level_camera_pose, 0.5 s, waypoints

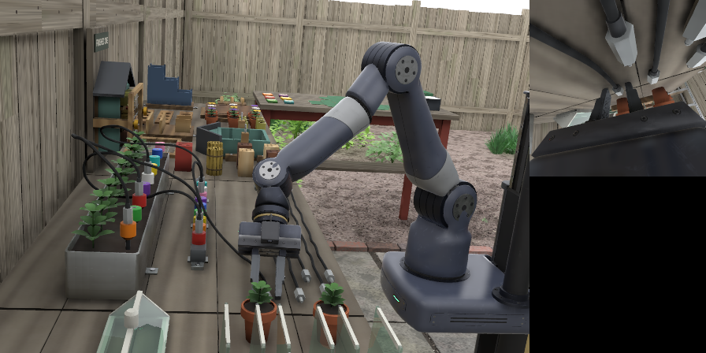R 35 456 931, -1 70 -72, 100 -1 -1, 29. Base. Camera 472, 2 26 97, 100 -7 0
R509614483499570428600499499029 B500500500

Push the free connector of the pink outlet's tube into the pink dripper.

R509614483499570428600499499000
